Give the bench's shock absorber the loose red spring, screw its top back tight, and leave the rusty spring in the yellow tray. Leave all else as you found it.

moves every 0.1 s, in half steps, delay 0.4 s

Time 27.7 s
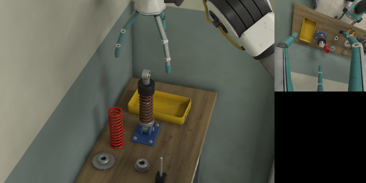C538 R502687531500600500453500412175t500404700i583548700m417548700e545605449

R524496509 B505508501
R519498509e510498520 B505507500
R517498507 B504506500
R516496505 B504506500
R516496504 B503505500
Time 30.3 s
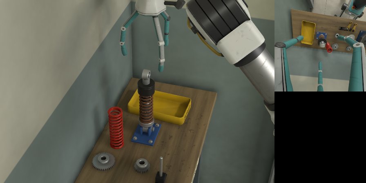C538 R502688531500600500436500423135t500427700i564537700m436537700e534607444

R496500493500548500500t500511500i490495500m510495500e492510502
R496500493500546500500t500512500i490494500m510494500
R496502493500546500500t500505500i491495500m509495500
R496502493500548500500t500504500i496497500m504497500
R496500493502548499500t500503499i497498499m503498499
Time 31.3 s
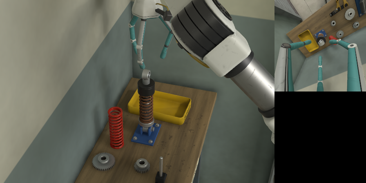C538 R500689530500600500402500479076t500456700i538522700m462522700e527613441

R496500493500546500500
R496502493500546500500
R496502493500546500500
R495500491501548502500
R496500493500548500500
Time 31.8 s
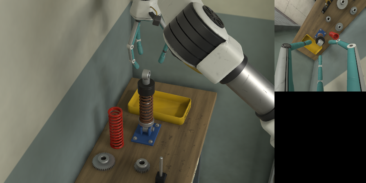C538 R499690529500600500402500518071t500457700i536521700m464521700e524616439

R496502493500548500500e489516503
R496502493500546500500
R496500493500542500500
R496500493502536499500
R498498494502528499500
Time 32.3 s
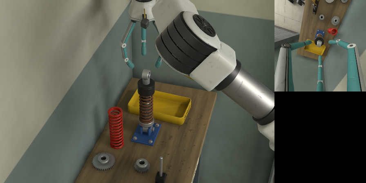C538 R498691528500600500413500550072t500457700i536521700m464521700e520620438

R499498496500522500500
R501498496
hold
hold
hold
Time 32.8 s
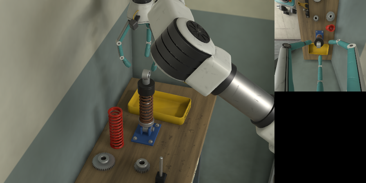C538 R497692527500600500431500573072t500457700i536521700m464521700e518623436

hold
hold
R501496496
R503494495
hold
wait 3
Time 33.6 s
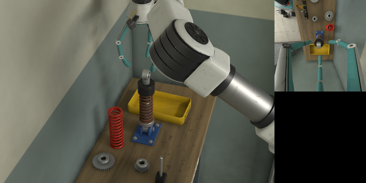C538 R496692527500600500436500576072t500457700i536521700m464521700e517623437

R504512499502506499500
R507528502502514499500
R510554505500524500500e485524511
R513570509500534500500e481530514
R512576507500540500500e479536513
R509572503500546500500e478540509
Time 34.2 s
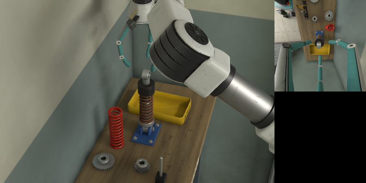C538 R497693527500600500437500577072t500457700i536521700m464521700e517623436

R504564499500546500500e476542505
R501556498502546501500e479536506
R501546498502542501500
R501538498502536499500
R501524498500524500500
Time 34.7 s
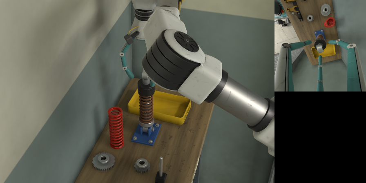C538 R499707529500600499459501591072t500457700i536521700m464521700e514629437

hold
hold
Rt500503500i497499500m503499500
Rt500505500i495497500m505497500
Rt500505500
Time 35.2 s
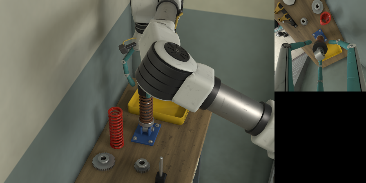C538 R499716529500600500483500599072t500457700i536521700m464521700e510635437

Rt500505500i495497500m505497500
Rt500505500i495497500m505497500
Rt500505500i495497500m505497500
Rt500505500i495497500m505497500
Rt500506500i495497500m505497500
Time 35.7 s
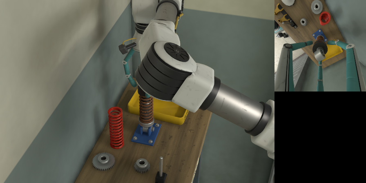C538 R499716529500600500485500599061t500462700i532518700m468518700e510635437

Rt500508498i491495497m509495497
Rt500523493i471483489m529483489
Rt500537486i454474478m546474478
Rt500541484i450471474m550471474
hold
Ri450470474
hold
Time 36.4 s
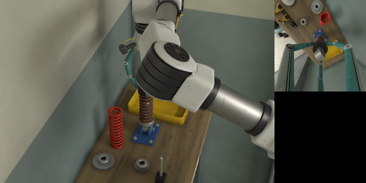C538 R499716529500600500485500599048t500469699i526515699m474515699e510635437

hold
R499496498500492500500
R499496498500482500500
R499496498500472500500
R499496498500462500500i452468474m551472474
R502496499500448500500i454467475m552474475
R502496499500434500500i456465475m553477475e515476516
R502496499500420500500e537444524
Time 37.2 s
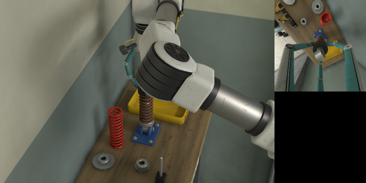C538 R499716529500600500481500598046t500471698i524516699m474514699e510635437

R499496498500410500500e554424532
R499494498500392500500
R499494496500376500500e547444530
R499496496500366500500
R499494496500362500500e545454532
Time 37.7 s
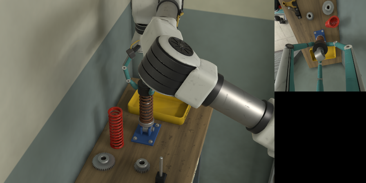C538 R499717529500600500446500584046t500471698i524516699m474514699e512631438

R499494496500360500500e539464532
R499494496500360500500
R499496496500360500500
R499496496500362500500
R501494496500360500500e533478532
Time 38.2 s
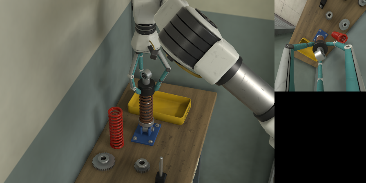C538 R499716529500600500401500513046t500471698i525516699m475514699e523618443

R501494496500360500500e520488523
R500494494500360500500e507498515
R500494494500360500500t500539486i452466474e500502508
R501494496500360500500e499504509
R503494495500360500500e495506506
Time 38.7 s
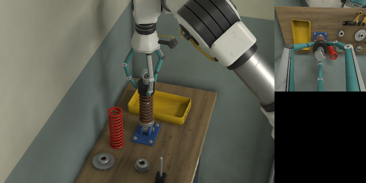C538 R499716529500600500429500430046t500471698i526516699m476515699e531611448

R503496495500360500500e499504509
R503496495501360502500e503502510
R503494497501360502500e503502511
R503494497500360500500e499506509
R501494498500362500500e497506509
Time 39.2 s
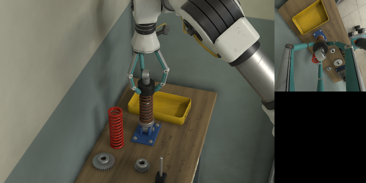C538 R499716529500600500531500405046t500471698i526515699m476515699e532610449

R501494498500360500500e494508508
R502494499501360502500e499504511
R502494499501360502500e502502512
R500494500500360500500e502502512
R500494500500362500500t500530491i462475483m538479484e497506509
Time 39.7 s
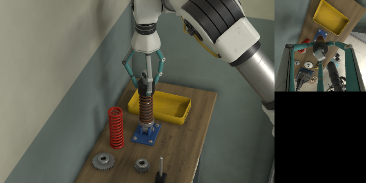C538 R499716529500600500597500476046t500471698i526515699m476515699e533609449

R499494498500374500500t500510497i486491496m514493496
R499494498500392500500t500499500i501500500m500501500e517494522
R499496498500428500500t500499500m500501500
Rt500499500i502500500m500501500
R501496498500486500500t500499500i502500500m500501500
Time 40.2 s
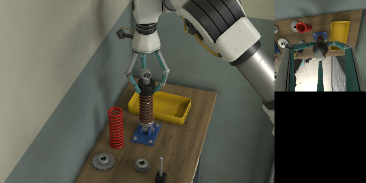C538 R499716529500600500579500561046t500471698i526515699m476515699e533609449

Rt500497500i504501500m499502500
Ri503501500m499502500
hold
R501498496500518500500i501501500m497501500
R501498496500548500500t500499501
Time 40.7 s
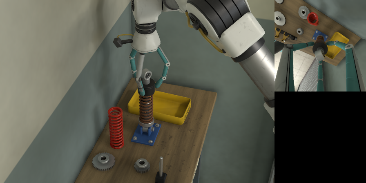C538 R499716529500600500531500595052t500467698i528516699m472516699e535608451

R501498496500584500500
R499496496500614500500t500499501m499500500
R499496498500632500500m499500500
R501498496502640499500
R501498496502642499500
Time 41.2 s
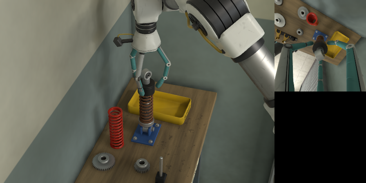C538 R499716529500600500535500594058t500465698i531518699m470518699e535608450

R501496496502644499500
R501496498502644501500
R501496498501644502500
R501498496500642500500e476532497
R499496496500642500500e484522503
